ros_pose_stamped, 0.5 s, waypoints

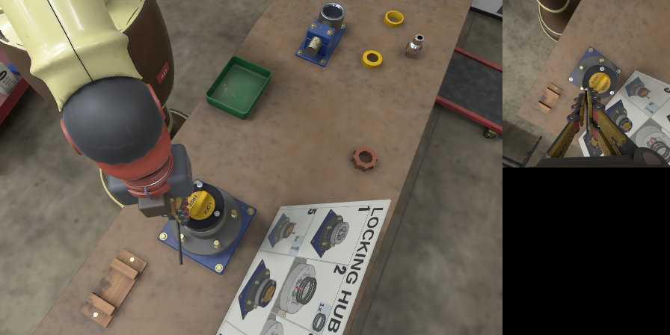R 464 -380 192, 0 -1 -100, 87 50 0, 4. Camera 629 -487 726, -13 38 -91, 94 35 1
pose: {position: {x: 0.4636, y: -0.3804, z: 0.1924}, orientation: {x: 0.501, y: 0.866, z: -0.003, w: 0.005}}
gripper: {position: 0.0041}

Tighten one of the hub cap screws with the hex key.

pose: {position: {x: 0.4667, y: -0.3746, z: 0.1917}, orientation: {x: -0.024, y: 1.000, z: -0.007, w: -0.001}}
gripper: {position: 0.0000}
